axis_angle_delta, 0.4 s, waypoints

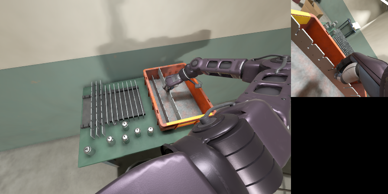R 386 -378 120, 21 -1 -98, 33 94 6, 0, tips 13 34 104, 20 45 105, 5 46 105, -8 36 47, -18 35 43. Base. Head -33 56. Camera 110 -43 660, 47 -30 -83, -55 -84 0

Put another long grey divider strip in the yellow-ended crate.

position: 0.1 -0.1 -1.0; rotation: -0.32 0.25 -0.91 1.1; thumb: 0.1 0.9 -0.4; index: -0.1 -0.5 -0.2; middle: 0.0 -0.4 -0.2; ring: 0.0 0.0 0.0; little: 0.1 -0.1 0.1
base: 0.0 0.0 0.0
head: 0.2 0.0
